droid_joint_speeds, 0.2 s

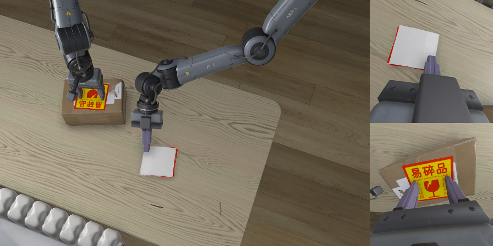R joints 100 47 -124 91 -63 6 -62, 510 -339 102, 0 0 -100, 28 -96 0, 62. L joints 40 -16 -75 47 33 -70 58, 590 -118 23, 68 20 -71, 28 -96 0, 0. Torso joints 395. Camera 1074 204 1325, -42 -16 -89, -36 93 0

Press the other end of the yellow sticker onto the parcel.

[-0.01, 0.00, 0.00, 0.00, 0.01, -0.01, 0.00, 0.34, 0.00, 0.01, 0.00, 0.01, 0.00, 0.00, 0.00, 1.00, 0.000]
